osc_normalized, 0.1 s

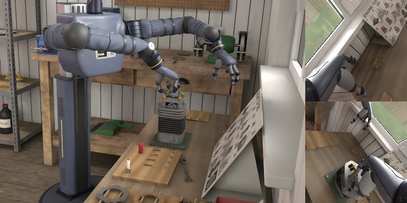R 467 32 176, 1 0 -100, 59 81 0, 2, tips 17 34 106, 18 58 108, 6 44 66, -10 40 59, -21 40 54. L 555 332 208, -1 0 -100, -100 4 1, 94, tips 15 8 124, 24 -101 125, 6 -101 125, -10 -41 66, -21 -39 60. Base. Camera 1395 -1183 608, -61 74 -29, 76 65 4

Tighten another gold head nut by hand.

[-0.002, 0.000, -0.003, 0.000, 0.000, -0.027, 1.00, 0.000, 0.000, 0.000, 0.000, 0.000, 0.000, 0.000, 0.000, 0.000, 0.000, 0.000, 0.000, 0.000, 0.000, 0.000, 0.000, 0.000, 0.000, 0.000, 0.000, 0.000, -0.96, 0.000, 0.000, 0.000, 0.000, 0.000, 0.000, 0.000, 0.000, 0.000, 0.000, 0.000, 0.000, 0.000, 0.000, 0.000, 0.000, 0.000, 0.000]
